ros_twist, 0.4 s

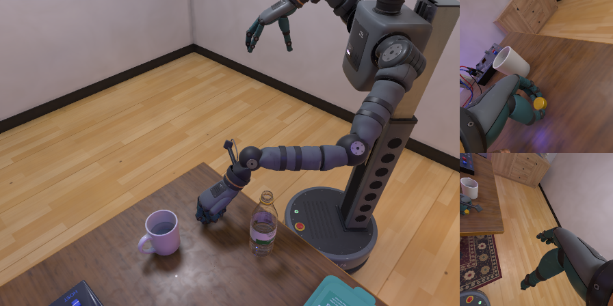R 378 30 353, 0 0 -100, 100 0 0, 96, tips 15 -12 123, 21 106 124, 4 106 125, -13 107 122, -28 104 102. L 553 383 15, 0 0 -100, -92 -38 0, 24, tips 15 -25 125, 24 -64 125, 6 -63 125, -10 -40 60, -21 -39 54. Camera 522 954 769, -2 -74 -67, -100 3 0

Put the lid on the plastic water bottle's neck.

right_twist: {linear: {x: 0.000, y: 0.000, z: 0.000}, angular: {x: 0.00, y: 0.00, z: 0.00}}
right_gripper: {position: 0.096}
right_thumb: {thumb_x: 0.000, thumb_y: 0.000, thumb_z: 0.000}
right_index: {index_x: 0.000, index_y: 0.000, index_z: 0.000}
right_middle: {middle_x: 0.000, middle_y: 0.000, middle_z: 0.000}
right_ring: {ring_x: 0.000, ring_y: 0.000, ring_z: 0.000}
right_little: {little_x: 0.000, little_y: 0.000, little_z: 0.000}
left_twist: {linear: {x: -0.002, y: 0.000, z: 0.137}, angular: {x: -0.02, y: 0.00, z: 0.02}}
left_gripper: {position: 0.009}
left_thumb: {thumb_x: 0.000, thumb_y: 0.000, thumb_z: 0.000}
left_index: {index_x: 0.000, index_y: 0.000, index_z: 0.000}
left_middle: {middle_x: 0.000, middle_y: 0.000, middle_z: 0.000}
left_ring: {ring_x: -0.002, ring_y: -0.002, ring_z: -0.003}
left_little: {little_x: -0.001, little_y: -0.003, little_z: -0.004}
